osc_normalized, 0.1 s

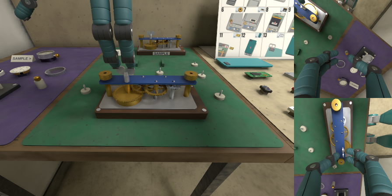R 384 37 104, 0 0 -100, -100 1 0, 15, tips 0 -17 145, 12 16 146, -12 16 146. L 424 223 163, 0 0 -100, -51 86 0, 23, tips 0 20 145, 12 -19 146, -12 -19 146. Base. Head 0 37. Camera 188 0 166, 80 0 -60, 0 -100 0

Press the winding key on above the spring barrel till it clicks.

[0.021, -0.085, 0.086, 0.000, 0.000, 0.000, 0.75, 0.000, 0.000, 0.000, 0.000, 0.000, 0.000, 0.000, 0.000, 0.000, 0.000, 0.000, 0.000, 0.000, 0.000, 0.000, 0.64, 0.000, 0.000, 0.000, 0.000, 0.000, 0.000, 0.000, 0.000, 0.000, 0.000, 0.000, 0.000, 0.000, 0.000]
